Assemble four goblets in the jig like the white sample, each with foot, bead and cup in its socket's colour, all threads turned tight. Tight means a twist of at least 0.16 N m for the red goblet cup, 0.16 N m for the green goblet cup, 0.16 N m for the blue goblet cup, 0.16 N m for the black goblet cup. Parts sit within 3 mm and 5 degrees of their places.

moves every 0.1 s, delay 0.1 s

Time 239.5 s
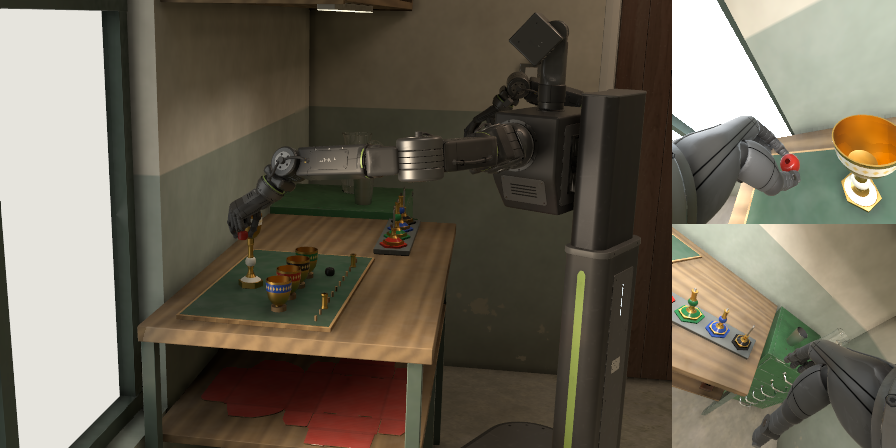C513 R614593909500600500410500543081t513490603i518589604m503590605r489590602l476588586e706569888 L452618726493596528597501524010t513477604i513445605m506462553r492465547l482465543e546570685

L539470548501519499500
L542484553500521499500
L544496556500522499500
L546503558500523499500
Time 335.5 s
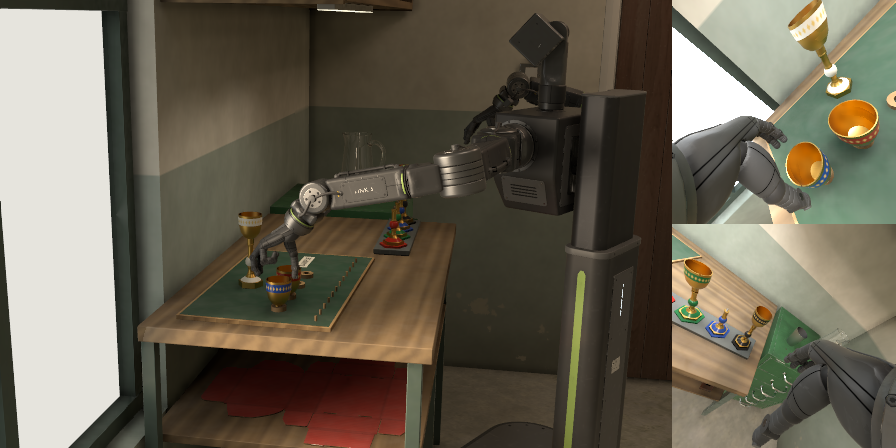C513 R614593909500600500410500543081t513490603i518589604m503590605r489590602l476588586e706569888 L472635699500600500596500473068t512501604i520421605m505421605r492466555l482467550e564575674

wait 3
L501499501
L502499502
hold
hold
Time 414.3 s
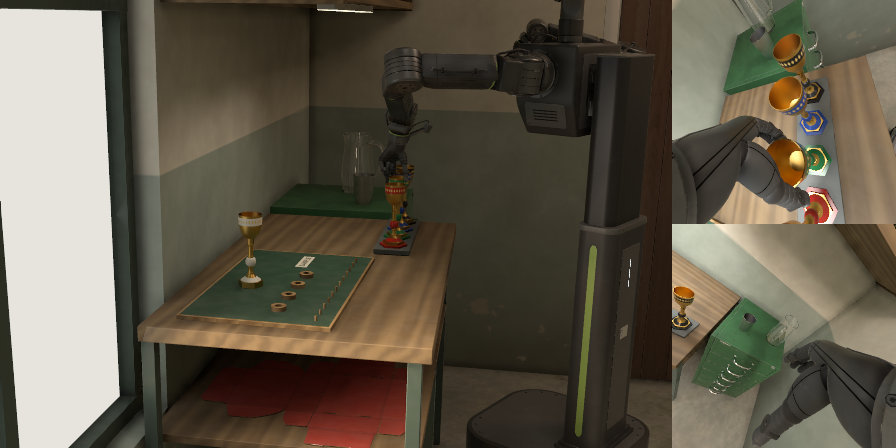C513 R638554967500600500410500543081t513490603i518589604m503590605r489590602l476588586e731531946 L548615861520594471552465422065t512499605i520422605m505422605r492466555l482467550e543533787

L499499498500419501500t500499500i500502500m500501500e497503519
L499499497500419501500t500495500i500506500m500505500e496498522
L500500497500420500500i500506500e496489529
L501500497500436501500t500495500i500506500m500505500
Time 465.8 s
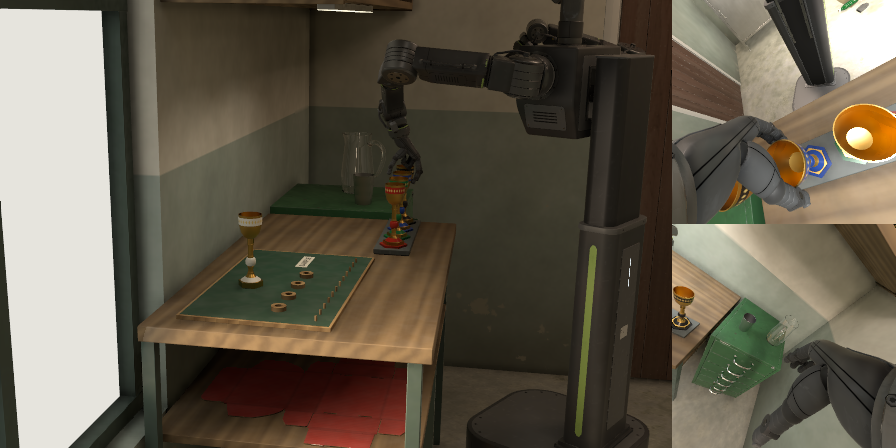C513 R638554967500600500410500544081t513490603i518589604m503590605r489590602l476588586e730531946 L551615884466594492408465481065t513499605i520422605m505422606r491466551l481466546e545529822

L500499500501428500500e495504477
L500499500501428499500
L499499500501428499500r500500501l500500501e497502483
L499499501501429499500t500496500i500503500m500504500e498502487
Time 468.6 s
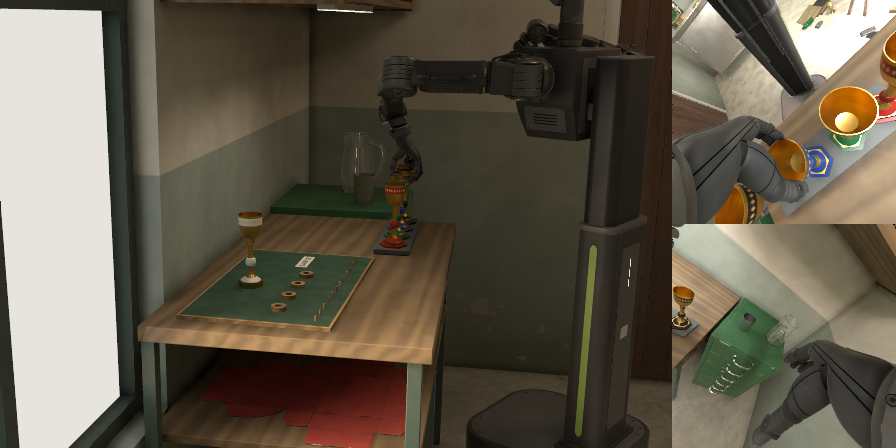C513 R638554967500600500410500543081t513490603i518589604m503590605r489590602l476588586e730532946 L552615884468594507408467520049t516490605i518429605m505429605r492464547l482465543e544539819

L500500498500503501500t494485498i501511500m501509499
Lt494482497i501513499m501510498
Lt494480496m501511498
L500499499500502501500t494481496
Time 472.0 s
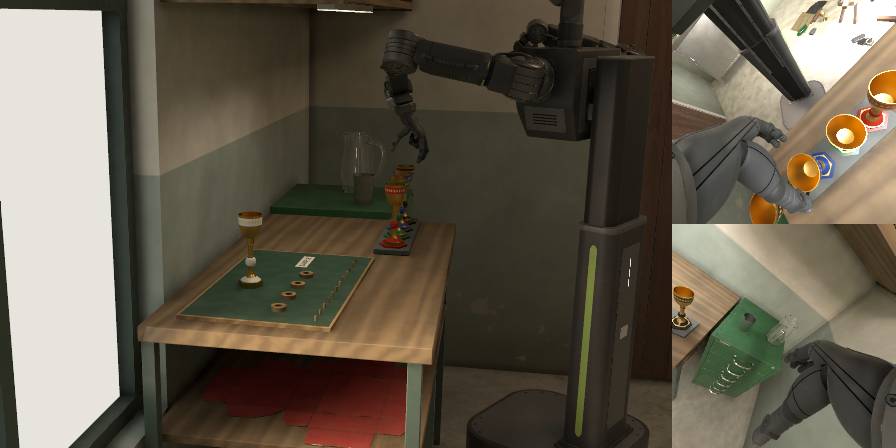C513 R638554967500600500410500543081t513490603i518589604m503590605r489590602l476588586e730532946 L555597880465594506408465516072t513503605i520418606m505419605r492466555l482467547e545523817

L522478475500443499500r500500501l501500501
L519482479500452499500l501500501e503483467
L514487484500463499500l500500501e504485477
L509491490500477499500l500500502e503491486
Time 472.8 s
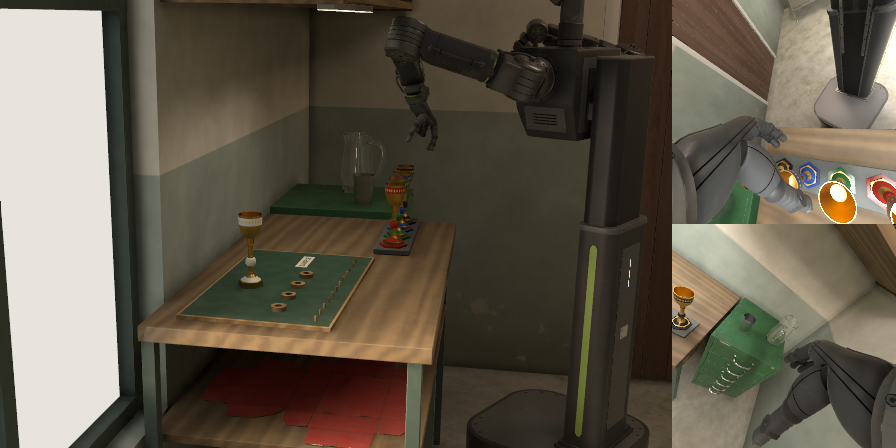C513 R638554967500600500410500543081t513490603i518589604m503590605r489590602l476588586e730532946 L563589871471594482421466449072t513503605i520418606m505419605r492466556l482467550e545514800

hold
Le498509499
Le495521496
Le492533492
Le492537492
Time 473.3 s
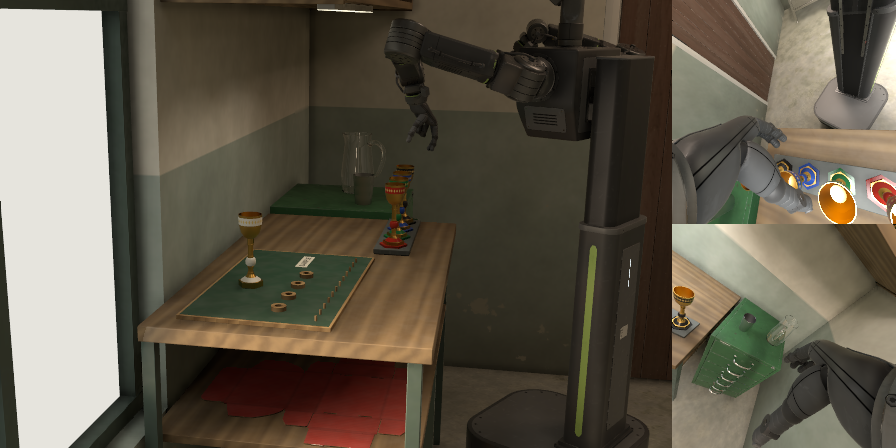C513 R638554967500600500410500543081t513490603i518589604m503590605r489590602l476588586e730532946 L563589871471594482421466449072t513503605i520418606m505419605r492466556l482467550e545517799

Le493540493
Le495536495
hold
hold
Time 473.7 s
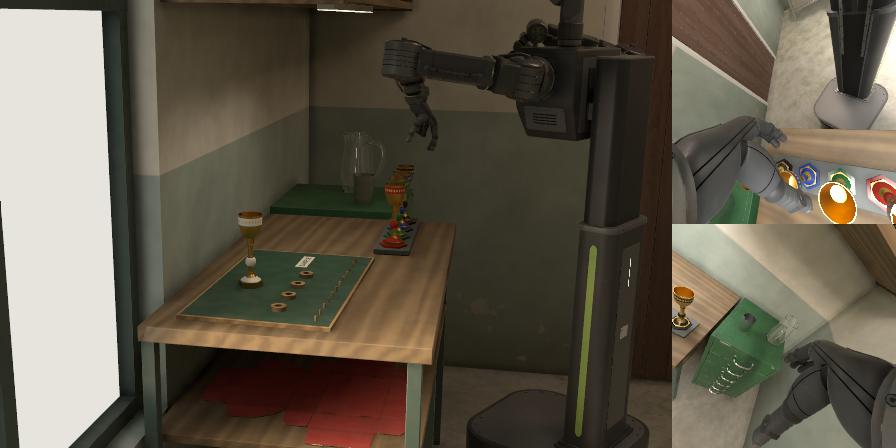C513 R638554967500600500410500543081t513490603i518589604m503590605r489590602l476588586e730532946 L563589871471594482421466449072t513503605i520418606m505419605r492466556l482467550e542528797

L500500499
hold
hold
L499502506500490500500t500499500i500501500m500501500
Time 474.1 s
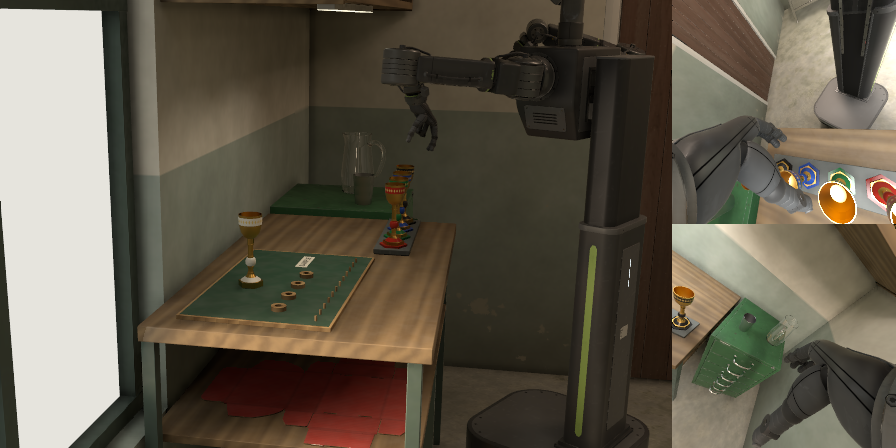C513 R638554967500600500410500544081t513490603i518589604m503590605r489590602l476588586e730532946 L563589871471594482421466449072t513503605i520418606m505419605r492466556l482467550e542531797

L497505514500477500500t500495501m500502500r500500499
L495508523500459500500t500499500m500501500r499500500
L493509529500444500500r499500500e500496518
L492510532501434501500r500500501
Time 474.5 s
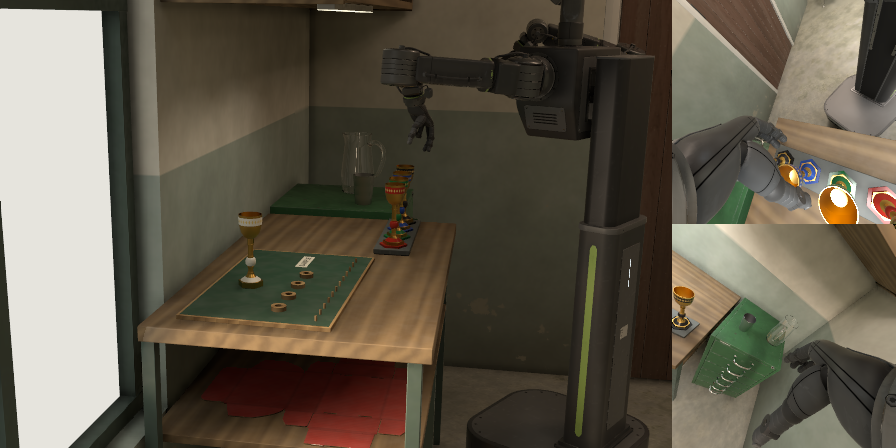C513 R638554967500600500410500544081t513490603i518589604m503590605r489590602l476588586e730532946 L562590875477594474437465430069t513501605i520420606m505420605r491466555l482467550e542532799

L492510533501429501500r501500500
L492510533501427501500
L492511533502427501500
L491511533502427501500e504498537
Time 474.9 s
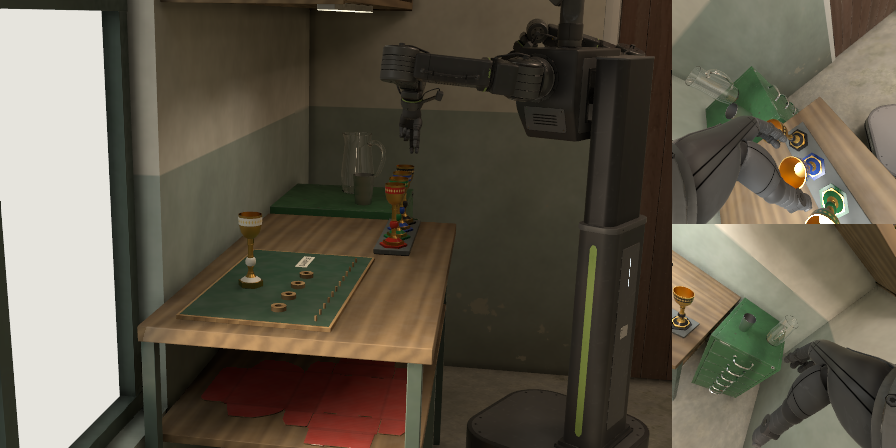C513 R638554967500600500410500544081t513490603i518589604m503590605r489590602l476588586e730532946 L560594885501593464503464407070t513502605i520420606m505420605r492466556l482467550e542530806

L491511532502427501500e506496540
L492511532501427501500e510488546
L492511531501427501500e516478552
L492511530501427502500e521476556
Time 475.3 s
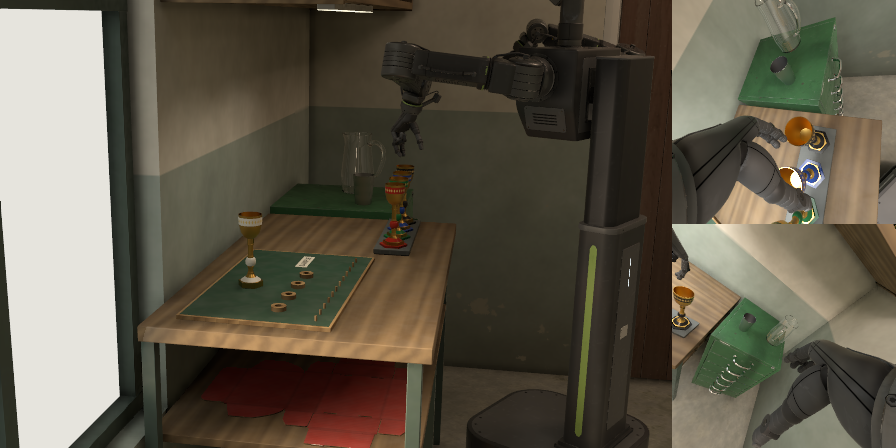C513 R638554967500600500410500544081t513490603i518589604m503590605r489590602l476588586e730532946 L558597895524593474562464430070t513502605i520419606m505420605r492466556l482467550e544529818

L492512527501427502500e526476558
L494515521500427502500e525488552
L496520514500430502500t500498500i500501500m500503500e524495545
L498526507500439502500t500496500i500504500e520506538
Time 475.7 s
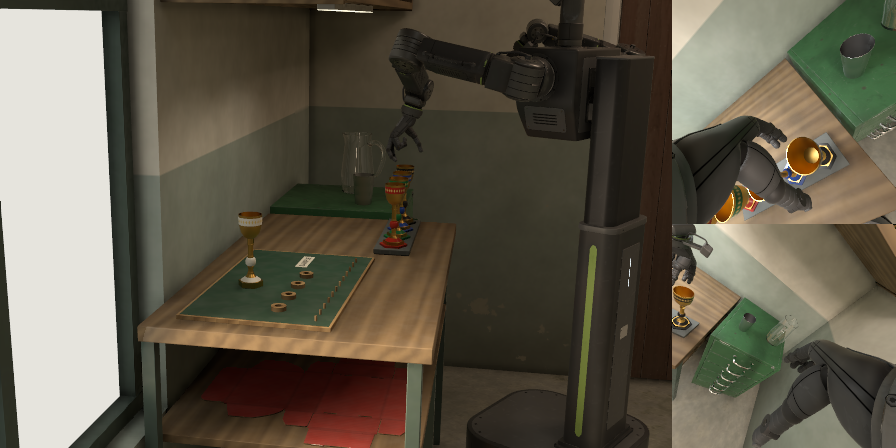C513 R638554967500600500410500544081t513490603i518589604m503590605r489590602l476588586e730532946 L557602906535594501593465506070t513502605i520420606m505420605r492466556l482467550e551522835

L499529502500450502500i500501500m500502500e514513527
L499527500501467501500t500485500i500507500m500507499r499500498l500500498e508517518
L500522499t500497500i500503500m500505500r499500500l500501500e504516511
L500515498t500497500i500503500m500505500e502510506
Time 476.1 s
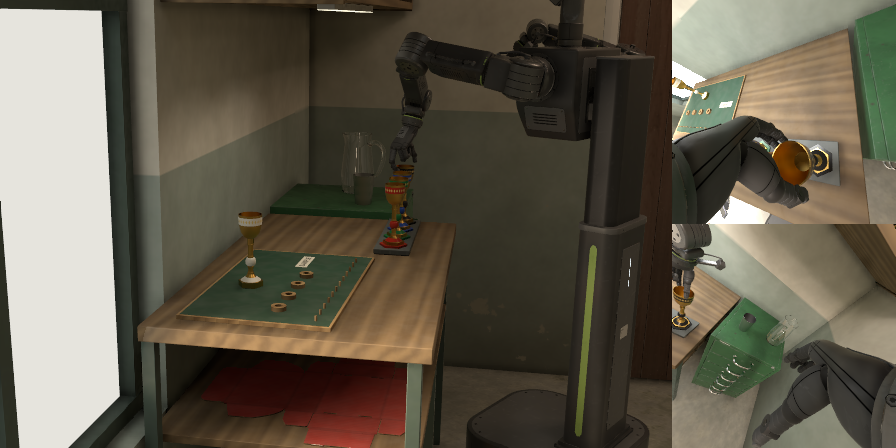C513 R638554967500600500410500544081t513490603i518589604m503590605r489590602l476588586e730532946 L556611908529594519578466552054t513492605i520425606m505426605r492466555l482467549e556525845

Lt500502500i500503500m501503501r500500501l500500501
Lt500502500
Li500503500m500499500
Lt500489500i500503500m500505499r500500499l501500499
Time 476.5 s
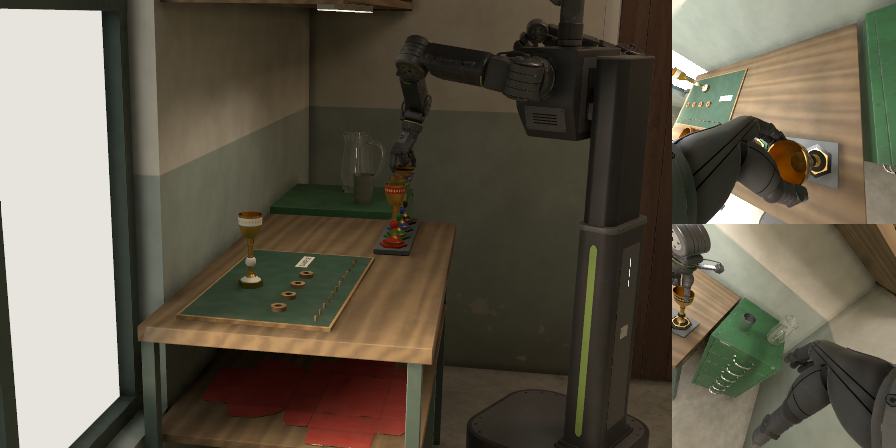C513 R638554967500600500410500543081t513490603i518589604m503590605r489590602l476588586e730532946 L556614907528594520577466554054t513495605i520428606m505428605r491466555l482467550e556527846

Lt501477497i499509499m500511497r500500497l501500498
L500499499500513500500t502469494i499514499m500516497
L500499500500537500500t502474495i499513499m500514497l501500498
L500499501500559500500t501480496i499511499m500513498r500500498l501500498e489505484
L500500501500573499500t500487498i499508499m500510498r500500498
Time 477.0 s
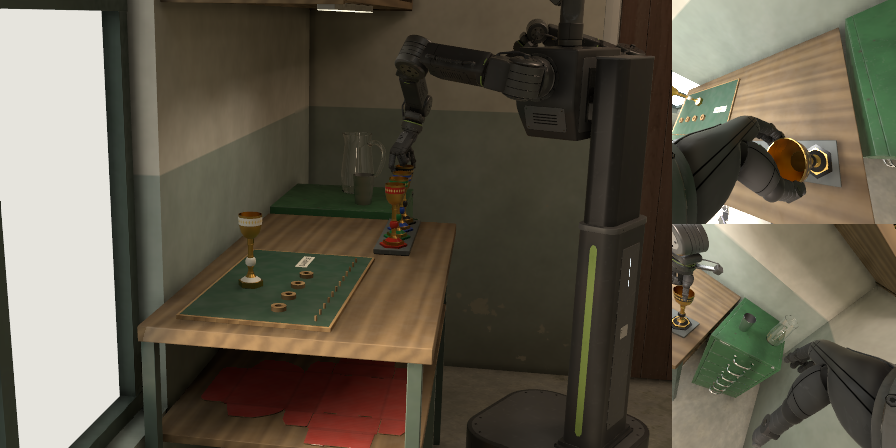C513 R638554967500600500410500543081t513490603i518589604m503590605r489590602l476588586e730532946 L556614908531594513586466538048t513489605i520429606m505429605r492466553l483467548e556527845

L501500501500578499500t499491499i500506500m500508499r500500498l500500498
L501499501500579499500t499494500i500504500m500506500r500500498l500500498e488503479
L502499500501580499500t499495500i500503500m500505500r500500498
L502499500501580499500t499496500i500502500m500504500r500499499l500499499
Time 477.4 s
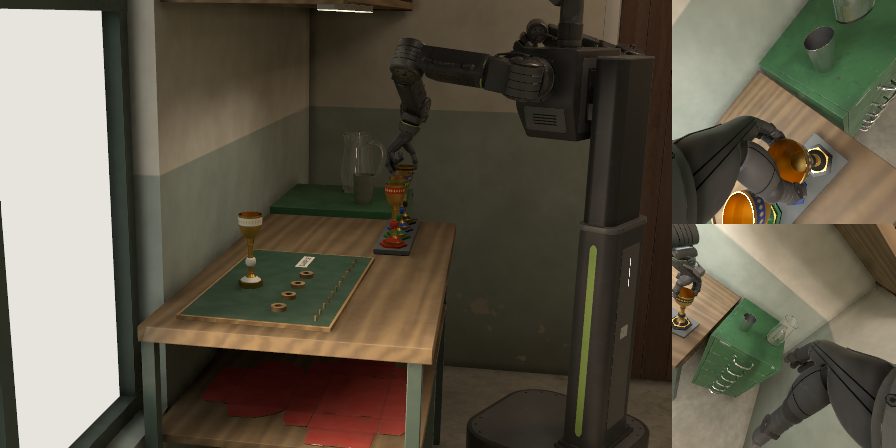C513 R638554967500600500410500543081t513490603i518589604m503590605r489590602l476588586e730532946 L556614907531594485586466461050t513492605i520429605m505429605r492467550l482467545e552529839

L502500499501580499500i500503500e491511483
L502499499501580500500t499494500i500504500m501506500r500498500
L502500498500580500500t499492499i500505500m501506499r500499499
L502500498500580500500t499491499l500499499
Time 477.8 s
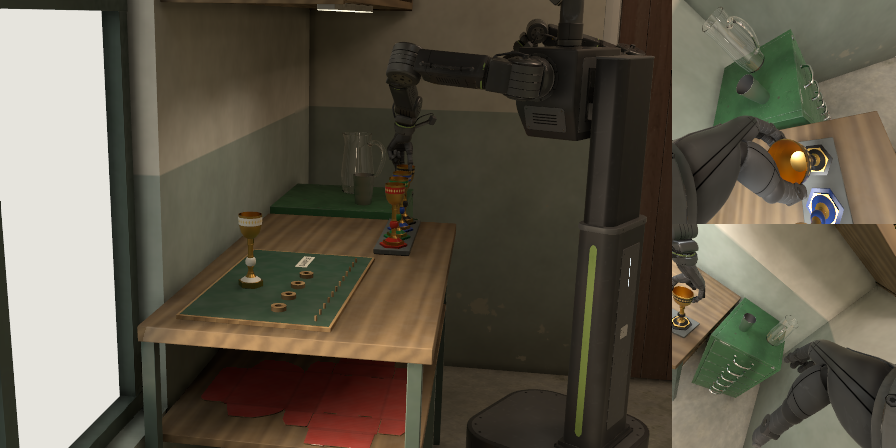C513 R638554967500600500410500544081t513490603i518589604m503590605r489590602l476588586e730532946 L556614907512594467534465413051t513492605i520429605m505429605r492466550l482466545e549531834

L502500498500581499500m500506499r500499498e500527501
L502499497500581499500t500492500
L502499497500581499500t500494500i499503500m500505500e506522513
L502499496500581499500t500495500i499502500r500500501e509515518
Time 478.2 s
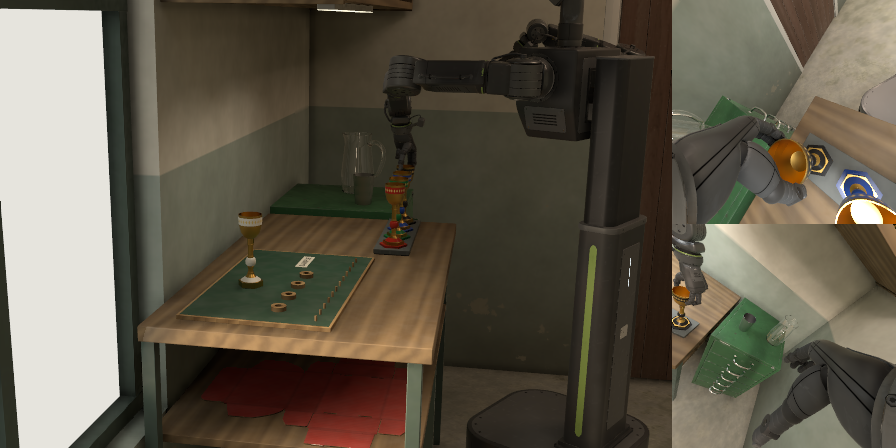C513 R638554967500600500410500544081t513490603i518589604m503590605r489590602l476588586e730532946 L555614907480594472446465423051t513492604i520429605m505430605r492464548l482465544e548539833

L502500496500581500500i499503500l500500501e511509522
L501500496500581500500t499493500i500504500e514496528
L501500497500568500500t499496500i500502500m500503500e514489527
L500499498499546500500t500499500i500499500m500499500r500500499l500500499
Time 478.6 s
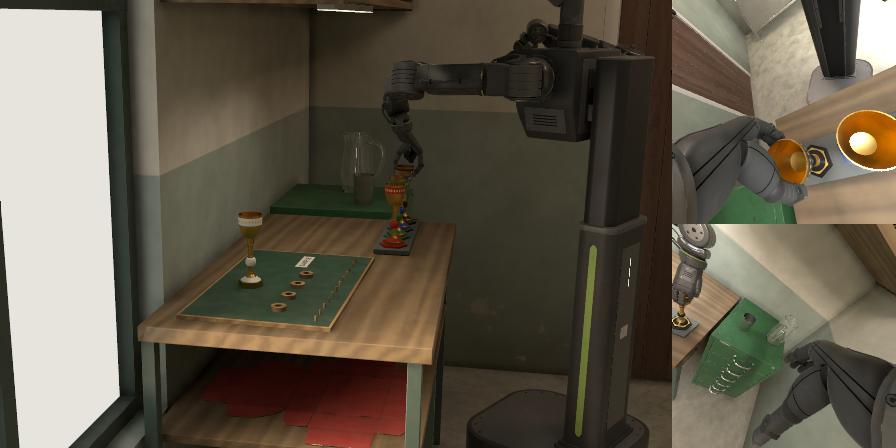C513 R638554967500600500410500544081t513490603i518589604m503590605r489590602l476588586e730532946 L556614907466594498406466493051t513493605i520429605m505430605r492464549l482465544e551542838

L500499499500511500500t500501500
L500500499500473501500t500502500i500498500m500498500e498494498
L499500500500444501500t500503500i500498500m500498500
Re498498500 L499499500500428500500t500503500i500497500m500497500e492487486
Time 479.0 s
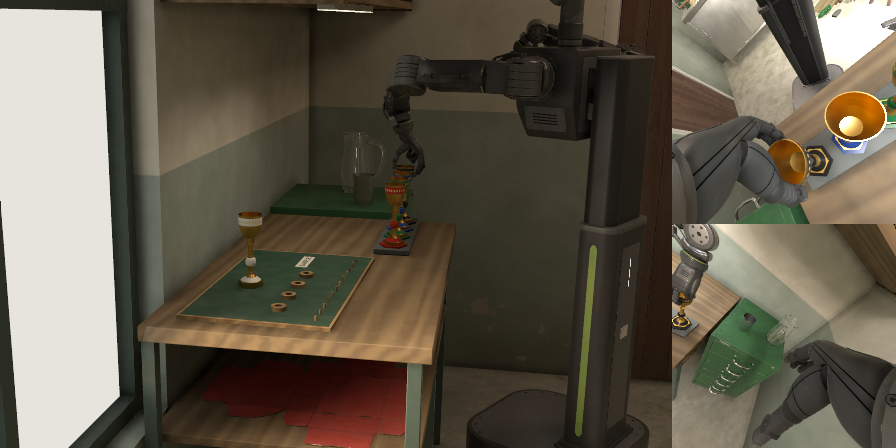C513 R638554967500600500410500543081t513490603i518589604m503590605r489590602l476588586e730532946 L555614907465594501406465502055t513495605i520427605m505427605r492464548l482465543e553539842

L499499501501422500500t500505500i500496500m500495500r500501502l501501502
L500499501501420500500m500495500r500503503l501502503e495478488
L499499501501419500500t500502500i500498500r500501505l501502503
L499499500501419499500m500499500l500501504e498481493
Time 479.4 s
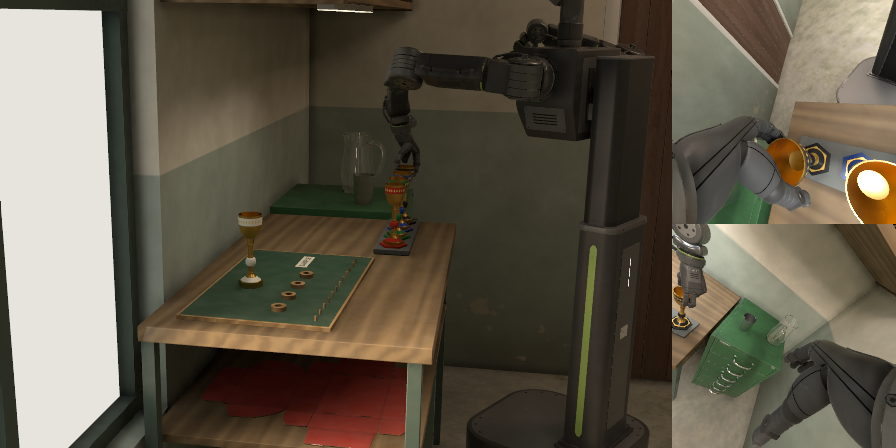C513 R638554967500600500410500543081t513490603i518589604m503590605r489590602l476588586e730532946 L555614907475593474436464432064t513499605i520423605m505422605r492466550l482467546e550534838

L499498499502419499500r500500502e497489492
L498499499502419500500r500500502e497496492
L498499499502419500500m500501500l500500501
L498499499502419500500r500500502l500500501e501501503
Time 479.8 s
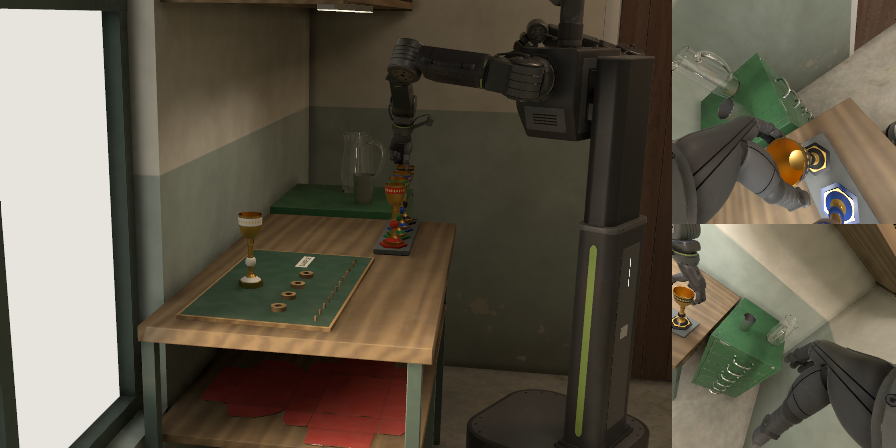C513 R638554967500600500410500543081t513490603i518589604m503590605r489590602l476588586e730532946 L556614907504594465513465407065t513499605i520422605m505421605r492466554l482467549e550529835

L499499499501419500500
L499499499501418501500
L499499498500418501500e509501517
L499499497500418501500
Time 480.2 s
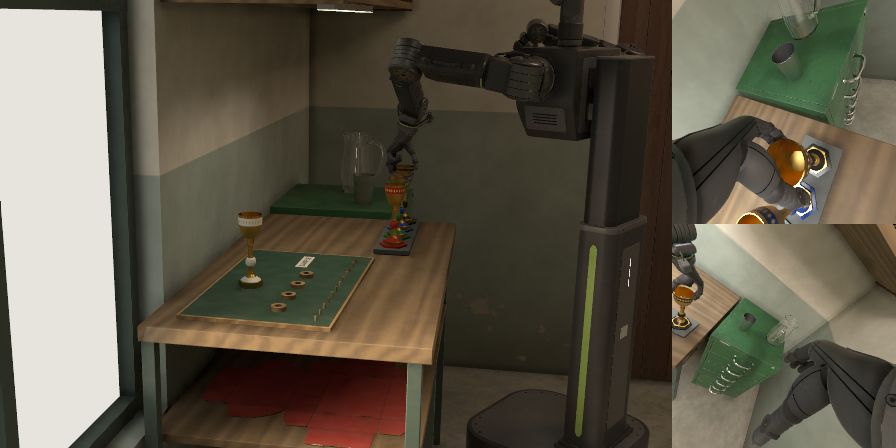C513 R638554967500600500410500544081t513490603i518589604m503590605r489590602l476588586e730532946 L556614907530594482580465451065t513499605i520422605m505422605r492466555l482468550e550529836

L499499496500419501500t500496500i500505500m500505500e512503522
L500500496500419501500e512505521
L501500496500432501500t500496500i500505500m500505500e510505517
L502500497500456500500t500496500i500504500m500504500
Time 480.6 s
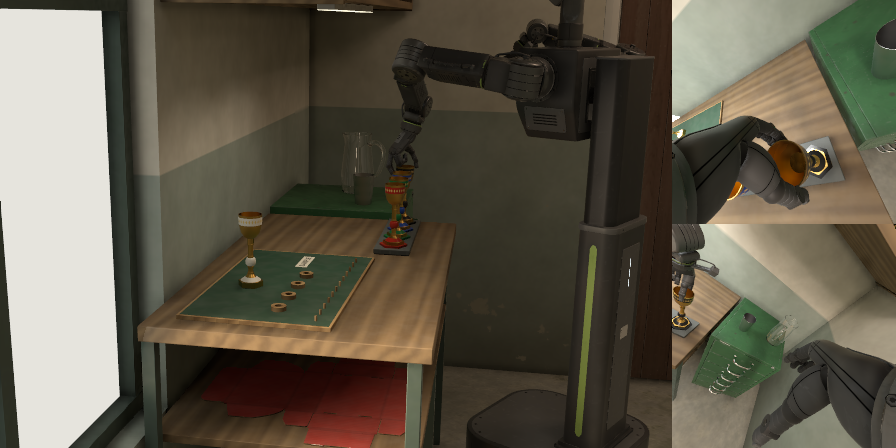C513 R638554967500600500410500544081t513490603i518589604m503590605r489590602l476588586e730532946 L556614908533594508592466521058t513497605i520426605m505426605r492466555l482468550e553529842

Lt500499500i501500500m501500500
Lt500492500i500504500m500504499r500500499
L500499498500498500500t501481498i499509499m500510498r500500498l501499498
Lt502473496i499514499m500514497r500500497
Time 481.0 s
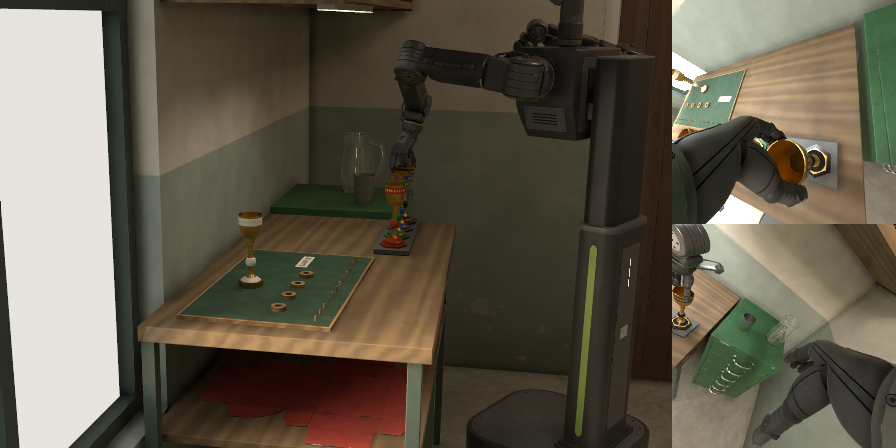C513 R638554967500600500410500543081t513490603i518589604m503590605r489590602l476588586e730532946 L556614908528594520577466554052t513493605i520429605m505428605r492466555l482467550e555530845

Lt501477497i499512499m500512498l501500498
L500499499500504500500t500483498i499510500m500511499r500500498l500500498
L500499500500524500500t500489499i499508500m500508499r500500498l500500498
L500499500500548499500t500492499i499506499m500507499r500500498l500500498e495495491
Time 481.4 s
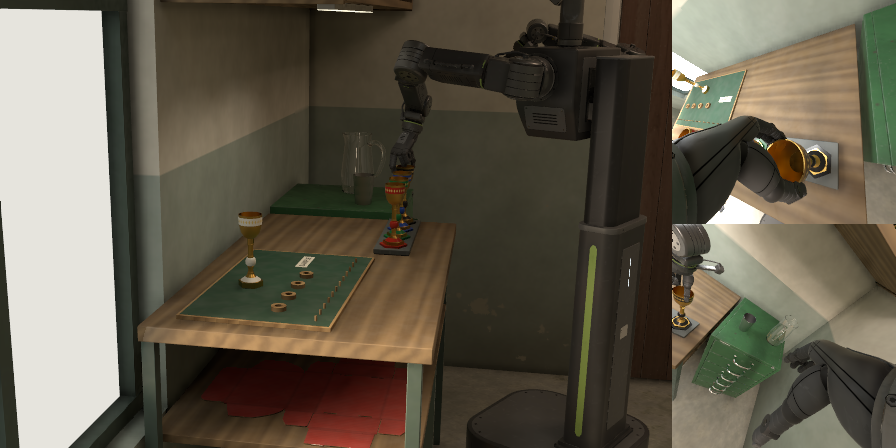C513 R638554967500600500410500544081t513490603i518589604m503590605r489590602l476588586e730532946 L556614908528594519578466553049t513491605i520429605m505428605r492466552l483467547e555530845

L500499501500567499500t499494500i499506500m500506500r499500498l500500498
L501499500500576499500t499494500i499505500r499500498
L501499500500579500500i500504500m500505500r500499499l500499499e489499480
L502499500500580500500t499492500i500505500m500505499r500499499
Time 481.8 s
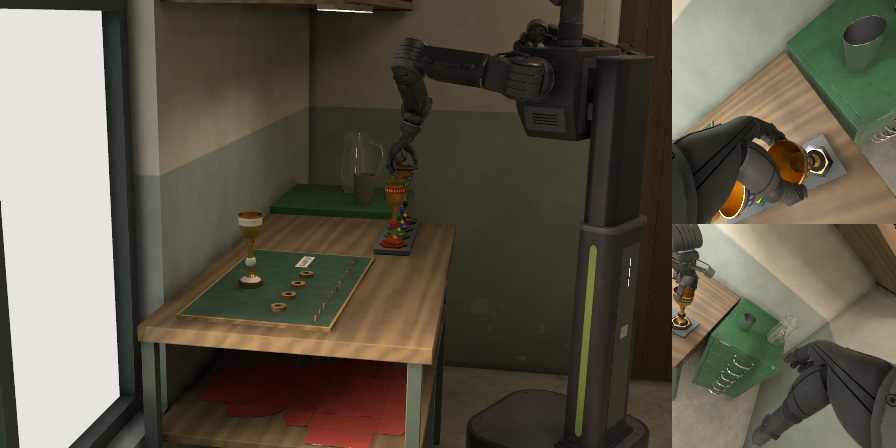C513 R638554967500600500410500543081t513490603i518589604m503590605r489590602l476588586e730532946 L556614908534594496594466491051t513493605i520430605m505429606r492466549l482467545e553529841

L502499500500581500500t499489499i500506500m500506499l500499499e491504483
L502499500501581499500t499488499i499507500m500507499r500499499
L502499499501580499500t499488499r500499499l500499499
L502499499501580499500t499489499r500499499e494517490
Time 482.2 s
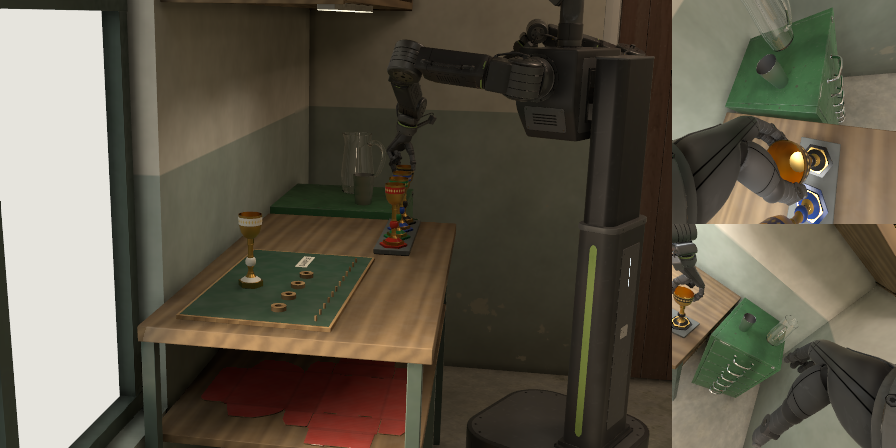C513 R638554967500600500410500543081t513490603i518589604m503590605r489590602l476588586e730532946 L556614908519594471552465422051t513492605i520429606m505429605r492465548l482465544e550530836

L502499498500580499500t499490499m501507499
L502500498500580499500t499491499r500499499
L502499497500580499500i500506499m501506499
L502500497500580499500e505524511
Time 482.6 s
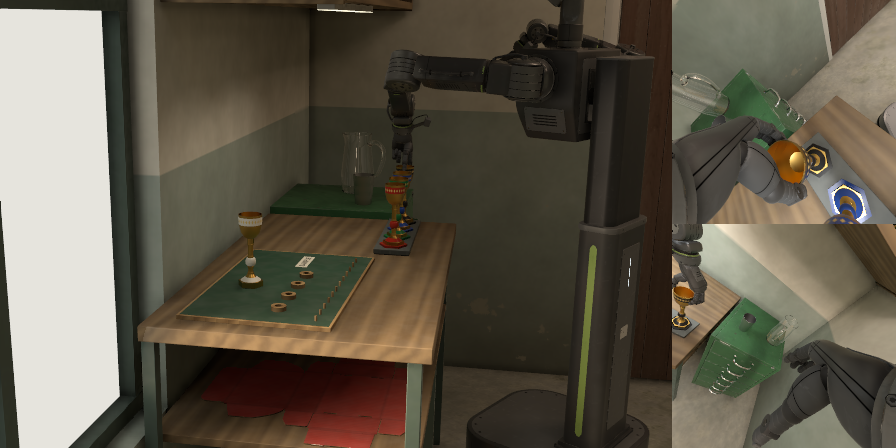C513 R638554967500600500410500544081t513490603i518589604m503590605r489590602l476588586e730532946 L556614907490594467474465410051t513492605i520430606m505429605r492464547l482465543e548536833

Re499498501 L501499496500581499500t499491499
L502499496500581500500t498493500i499505500m500505500
L502500496500581500500t498494500i499504500r500500501e512505524
L501499497500577500500t499496500i499503500m500503500e515489530
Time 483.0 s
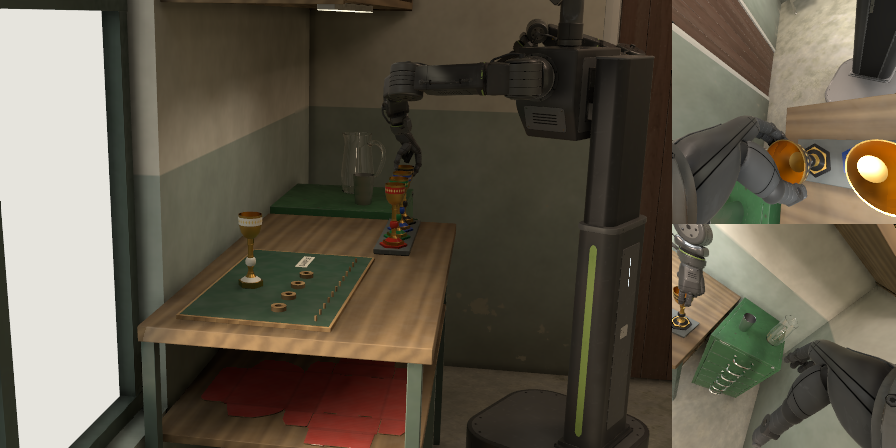C513 R638554967500600500410500544081t513490603i518589604m503590605r489590602l476588586e730532946 L555614907468594487414466463051t512493604i521430605m506429605r492464547l482465543e549543836

L500499498499558500500t500498500i500501500m500501500
L499499499499531500500t501500500i500499500m500499500r500500499
L500499499500491500500t500501500i500499500m500499500e501493504
L500499500500457501500t500502500i500498500m500498500
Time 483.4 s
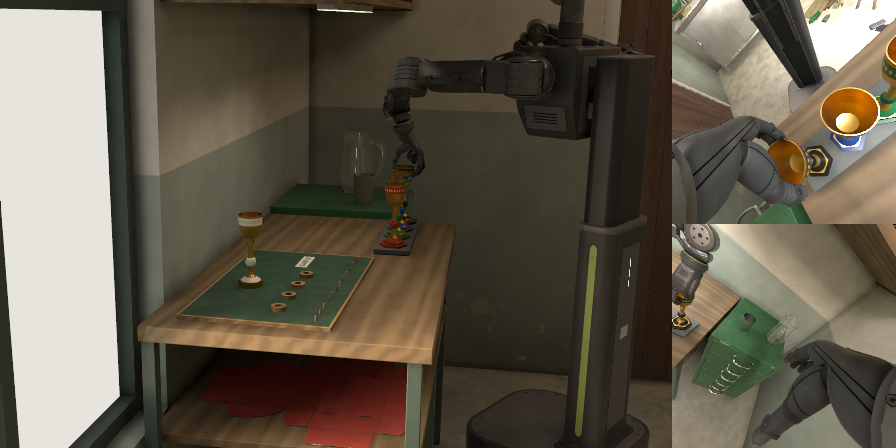C513 R638554967500600500410500544081t513490603i518589604m503590605r489590602l476588586e730532946 L556615908467594506407466517053t513494605i521428605m505428606r492464548l482465543e553540842

L500499500500434501500i500497500m500497500e492488487
L499499501500424500500t500505500i500494500m500494500r500500501l500501501
L499499501501420500500i500494500r500502503l500500502e494478487
L499499500501419500500i500497500m500498500r500502505l500502504
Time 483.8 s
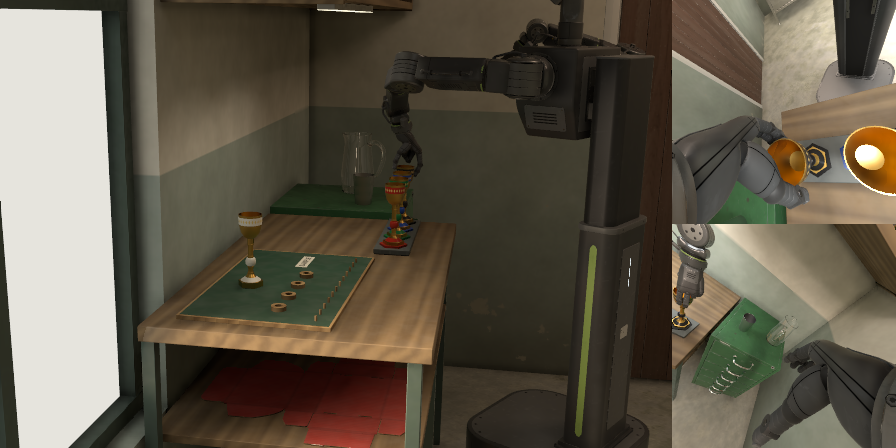C513 R638554967500600500410500544081t513490603i518589604m503590605r489590602l476588586e730532946 L555614907469594483417465456062t513497605i521423605m505423606r492464548l482465544e551537839

L499499500501419500500i499500500r500501503l500501502e497479491
L499499499501419500500l501502503e497486491
L499499499502419500500r500500502e497493492
L498499499502419500500l501501502
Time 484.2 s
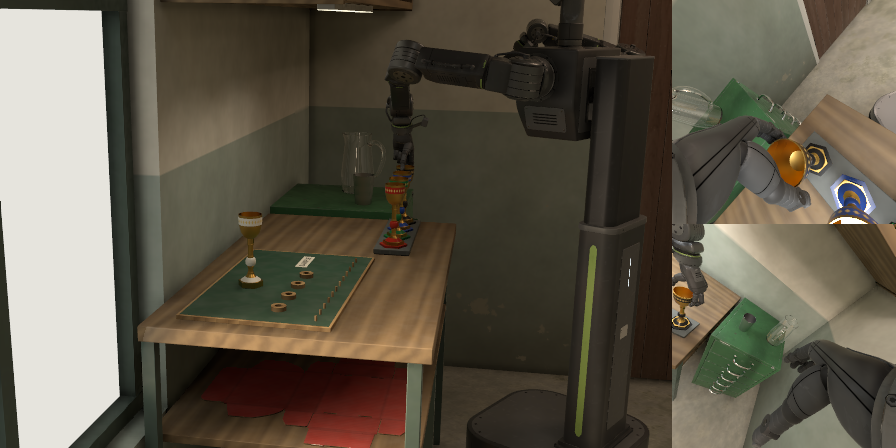C513 R638554967500600500410500543081t513490603i518589604m503590605r489590602l476588586e730532946 L556614907492593465482464408065t513499605i520422605m505422606r492466552l482467547e550530836

L498499499502419500500e501499502
L498499499502419500500r500500502l500500501
L498499498501419500500
L498499498501419501500
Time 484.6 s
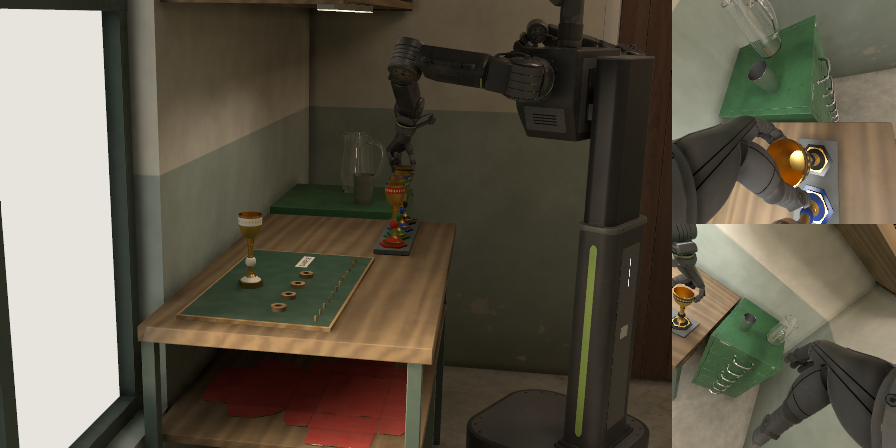C513 R638554967500600500410500543081t513490603i518589604m503590605r489590602l476588586e730532946 L556615907519594470551465422065t513499605i520422605m505422606r492466554l482468549e550528836

L499499497500419501500l500499501
L500499497500419501500t500497500i500503500m500502500e511503521
L500499496500419501500t500495500i500505500m500505500
L501499496500423501500i500505500
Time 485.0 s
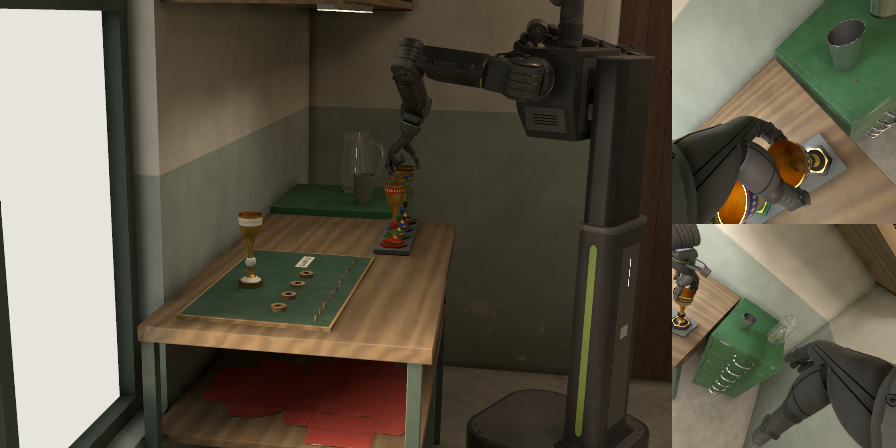C513 R638554967500600500410500543081t513490603i518589604m503590605r489590602l476588586e730532946 L556614908535594500594465500062t513498605i520424605m505423606r492466555l482467550e552529840

L501500496500443500500t499495500i500505500m500505500e508507515
L501500497499467500500t500497500i500502500m500501499
Lt500486499i500507500m500506499r500500499l500500499
Lt501477497i499512499m500511498r500500497l500500498
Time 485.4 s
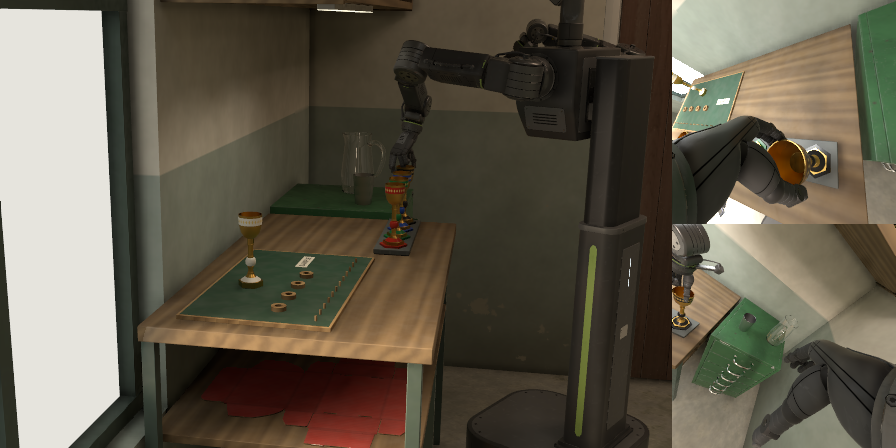C513 R638554967500600500410500543081t513490603i518589604m503590605r489590602l476588586e730532946 L556614908528594519579466551053t513494605i520428605m505427605r492466555l482467550e555530844

L501499499500499500500t502476496i499513499m500512498
Lt502481497i499512499l501500498
Lt501487499i499509500m500509499r500500498l501500498
L500499499501513500500t501493500i499506500m500506500r499500498
L500499499501537499500t500495500i499505500m500505500r499500498l500500498
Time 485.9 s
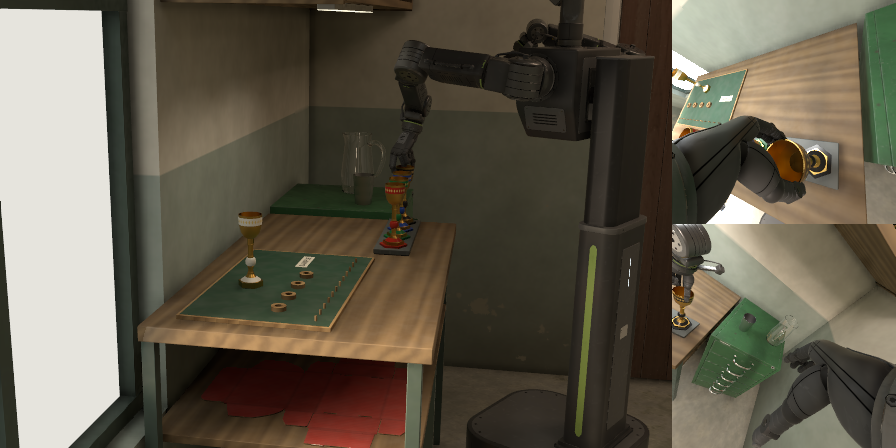C513 R638554967500600500410500543081t513490603i518589604m503590605r489590602l476588586e730532946 L556614908527594519577467555049t513490604i520429605m505428605r492466552l483467547e555530845

L500499500500559499500t500496500i499504500m500504500r500499498l500500498e492496486
L500499500500573499500t499497500m500503500r500499499l500499499
L501499501500578500500t499494500i500505500m500504500e491496483
L501500500500580500500t499492499i500506499m500505499
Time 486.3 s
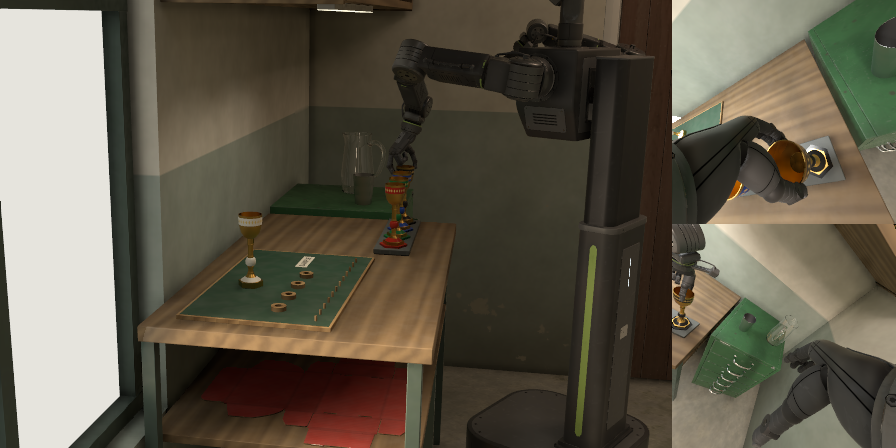C513 R638554967500600500410500543081t513490603i518589604m503590605r489590602l476588586e730532946 L556614908534594503593466511051t514492605i520429605m505429605r492465549l482466545e553529842

L502500500501580500500t499489499i499507500m500506499r500499499l500499499e491500483
L502499500501580499500
L502499499501580499500t499491500i499505500m500505500r500499498l500500498
L502499499500580499500t498493500m501504500r500500499l500500499
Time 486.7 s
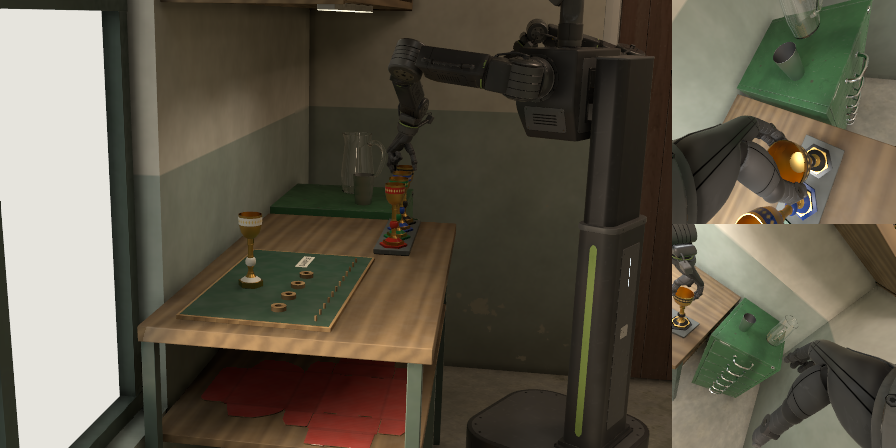C513 R638554967500600500410500543081t513490603i518589604m503590605r489590602l476588586e730532946 L556614908524594476568465435050t513492605i520430605m505429605r492465549l482465544e550529836

L502500498500580500500t498494500i500505500
L502500498500580500500t499493499r500500501l500500501e497525495
L502500498500580499500t499491499i500506500m500505499
L502500497500580499500t499490499i499507500m500506499r499500500l501500500e503524507
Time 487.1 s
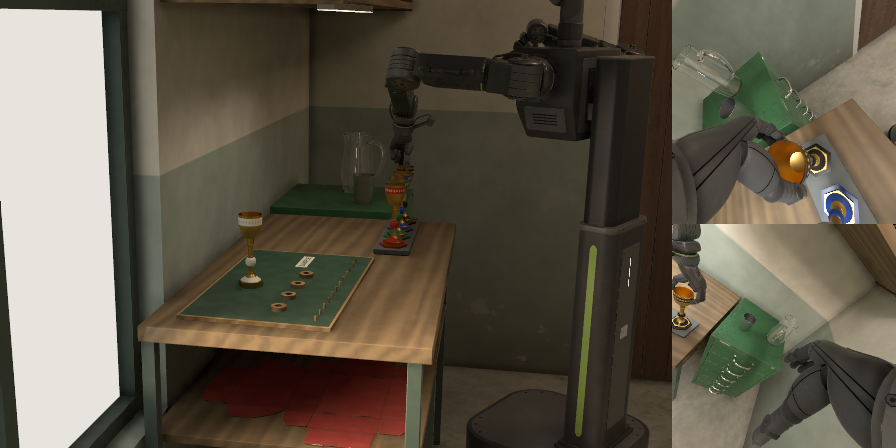C513 R638554967500600500410500544081t513490603i518589604m503590605r489590602l476588586e730532946 L556614907497594465494465407051t513492605i520429606m505429606r492465548l482465544e548535833

L502500497500581499500r500500499l500500499
L501499496500581499500t499492499i499505499m500505499
L501500496500581499500e511512521
L501500496499581499500t499493500m500504500e515496528
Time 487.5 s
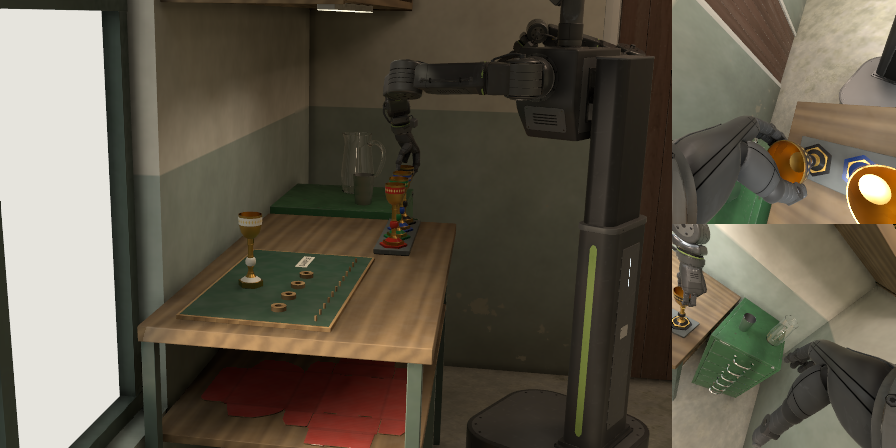C513 R638554967500600500410500544081t513490603i518589604m503590605r489590602l476588586e730532946 L556614907471594480424465445050t513492605i520430605m505429605r492465548l481465543e549542835

L501499497499568500500t499497500i500502500m500502500e514488526
L500499498500546500500t500500501i500500501m500500501e511486522
L500499499500511501500t500501500i500499501m500499500
L499499500500473501500t500501500i500498500m500498500
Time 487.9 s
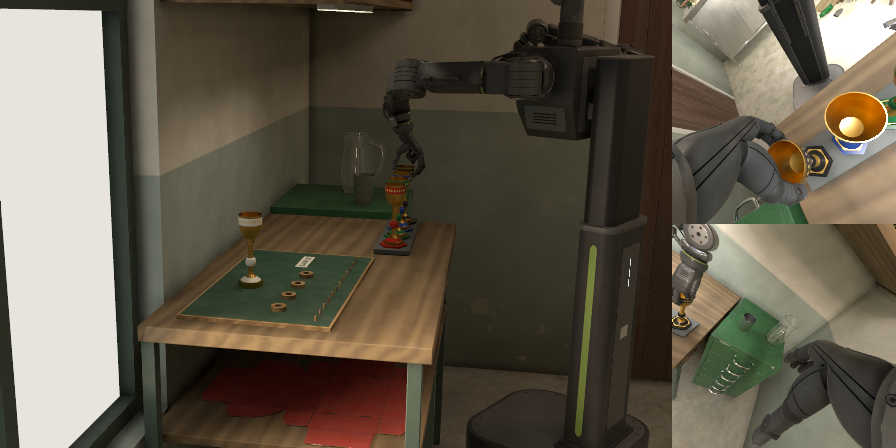C513 R638554967500600500410500544081t513490603i518589604m503590605r489590602l476588586e730532946 L556615907466594503406466508051t513492605i520429605m505429605r492465548l481465543e553541842

Re499499501 L500499500500444501500t500502500i500498500m500498500e494491490
L499499500500428500500t500502500i500497500m500497500
L499499501501422500500t500505500i500495500m500495500r500500501l500500501e493481486
L499500501501420499500r500501505l501502503
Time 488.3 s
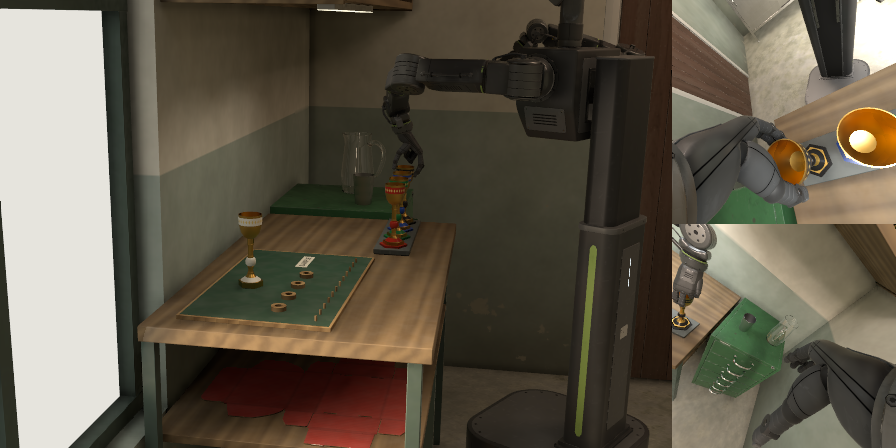C513 R638554967500600500410500543081t513490603i518589604m503590605r489590602l476588586e730532946 L555615907465594494408465484056t513495605i520426606m505426606r492465548l481465543e551538840

L499499500501419500500l501501504
L499499500501419499500r500501502l500501502e497483491
L499498499501419500500r500500502l500500501e497490492
L499499499502419500500l500500501e497497493
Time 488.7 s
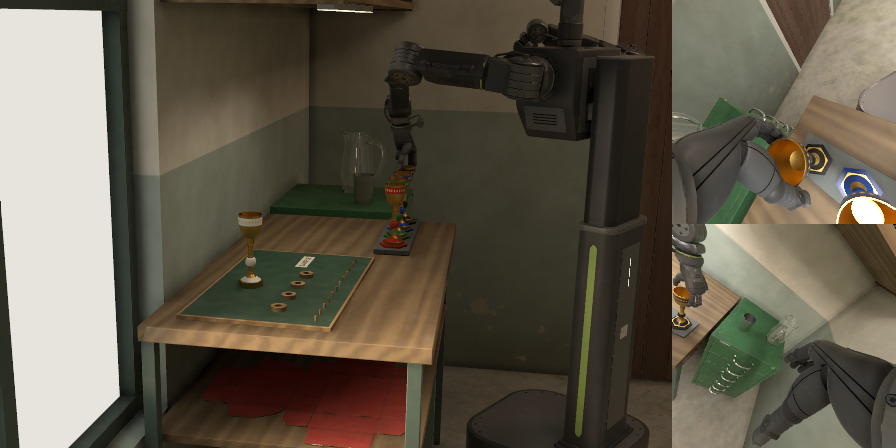C513 R638554967500600500410500543081t513490603i518589604m503590605r489590602l476588586e730532946 L555615907482593469453464419065t513499605i520422605m505422605r492466552l482467547e550530837

L498499499502419500500
L498499499502419500500r500500502l500500501
L498499499501419500500l500500501
L499499498501418501500r500501502l501500502
